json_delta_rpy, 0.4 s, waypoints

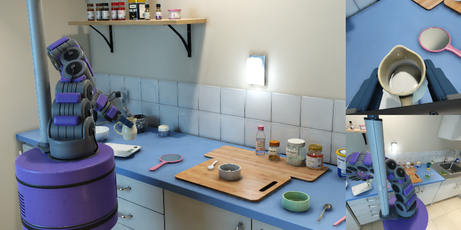R 411 455 1089, 76 -11 -64, -14 -99 0, 64. Base. Camera -297 -1464 1613, 43 87 -24, 89 -45 -3

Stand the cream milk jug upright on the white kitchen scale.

{"arm": {"position": {"x": -93.4, "y": 124.2, "z": -7.6}, "rotation": {"roll": 0.4, "pitch": 0.1, "yaw": 16.7}, "grip": 0.58}, "base": {"forward": 0.0, "left": 0.1, "turn_left": 0.0}}
